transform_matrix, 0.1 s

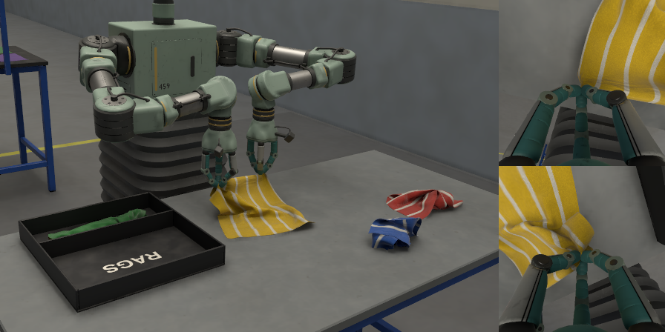R 396 -42 85, -1 0 -100, -90 -43 1, 1, tips 0 -10 145, 6 2 145, -7 4 146. L 360 127 79, -1 0 -100, 74 -67 -1, 0, tips 0 7 146, 6 -5 147, -6 -4 147. Base. Camera 1593 -843 655, -75 57 -34, 59 81 4
right matrix: 0.431 -0.902 -0.006 0.396 -0.903 -0.431 -0.003 -0.042 0.000 0.007 -1.000 0.085; gripper: 0.001; thumb: 0.000 -0.010 0.145; index: 0.006 0.002 0.145; middle: -0.007 0.004 0.146
left matrix: 0.669 0.743 -0.008 0.360 0.743 -0.669 0.004 0.127 -0.002 -0.009 -1.000 0.079; gripper: 0.000; thumb: 0.000 0.007 0.146; index: 0.006 -0.005 0.147; middle: -0.006 -0.004 0.147
base: 0.000 0.000 0.000

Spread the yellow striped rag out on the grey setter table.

right matrix: 0.478 -0.878 -0.026 0.388 -0.878 -0.476 -0.047 -0.042 0.029 0.045 -0.999 0.086; gripper: 0.025; thumb: 0.000 0.010 0.131; index: -0.022 -0.013 0.120; middle: 0.023 -0.013 0.120
left matrix: 0.669 0.743 -0.008 0.355 0.743 -0.669 0.005 0.126 -0.002 -0.009 -1.000 0.075; gripper: 0.033; thumb: 0.000 -0.018 0.129; index: -0.024 0.014 0.120; middle: 0.024 0.014 0.120
